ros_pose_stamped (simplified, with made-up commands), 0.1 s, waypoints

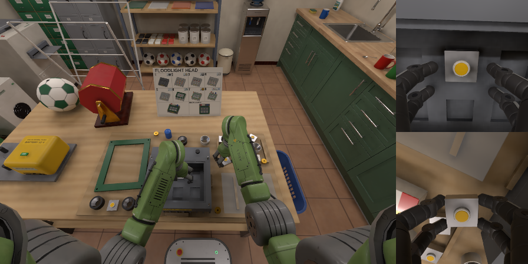R 487 -133 79, 0 0 -100, -43 91 0, 39, tips 18 -27 146, 18 27 146, -18 27 146, -18 -27 146. L 401 87 70, 7 0 -100, -1 -100 0, 62, tips 18 39 147, 18 -39 146, -18 -46 146, -18 46 146. Base. Head 0 52. Camera 108 0 780, 62 0 -78, 0 -100 0
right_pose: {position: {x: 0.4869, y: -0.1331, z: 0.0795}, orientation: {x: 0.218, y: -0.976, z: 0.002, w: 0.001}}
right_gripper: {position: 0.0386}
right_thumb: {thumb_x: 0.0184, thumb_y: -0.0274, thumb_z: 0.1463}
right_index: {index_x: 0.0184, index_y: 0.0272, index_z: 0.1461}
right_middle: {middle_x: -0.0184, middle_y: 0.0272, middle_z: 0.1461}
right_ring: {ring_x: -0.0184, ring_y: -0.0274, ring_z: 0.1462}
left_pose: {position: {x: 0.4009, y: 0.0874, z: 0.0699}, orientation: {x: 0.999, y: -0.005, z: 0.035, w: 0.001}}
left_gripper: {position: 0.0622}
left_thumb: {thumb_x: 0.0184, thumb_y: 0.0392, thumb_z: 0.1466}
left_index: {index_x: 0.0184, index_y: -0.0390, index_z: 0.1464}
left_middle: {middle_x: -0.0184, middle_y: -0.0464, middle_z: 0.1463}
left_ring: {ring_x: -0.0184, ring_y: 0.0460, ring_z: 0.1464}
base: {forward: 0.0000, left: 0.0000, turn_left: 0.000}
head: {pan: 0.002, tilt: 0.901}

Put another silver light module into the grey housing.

right_pose: {position: {x: 0.4751, y: -0.1122, z: 0.1257}, orientation: {x: 0.295, y: -0.955, z: 0.002, w: 0.001}}
right_gripper: {position: 0.0234}
right_thumb: {thumb_x: 0.0184, thumb_y: -0.0150, thumb_z: 0.1431}
right_index: {index_x: 0.0184, index_y: 0.0074, index_z: 0.1402}
right_middle: {middle_x: -0.0184, middle_y: 0.0074, middle_z: 0.1401}
right_ring: {ring_x: -0.0184, ring_y: -0.0081, ring_z: 0.1409}
left_pose: {position: {x: 0.4001, y: 0.0879, z: 0.0693}, orientation: {x: 0.999, y: -0.004, z: 0.032, w: 0.000}}
left_gripper: {position: 0.0620}
left_thumb: {thumb_x: 0.0184, thumb_y: 0.0395, thumb_z: 0.1463}
left_index: {index_x: 0.0184, index_y: -0.0386, index_z: 0.1464}
left_middle: {middle_x: -0.0184, middle_y: -0.0388, middle_z: 0.1471}
left_ring: {ring_x: -0.0184, ring_y: 0.0384, ring_z: 0.1473}
base: {forward: 0.0002, left: 0.0003, turn_left: 0.000}
head: {pan: 0.003, tilt: 0.898}
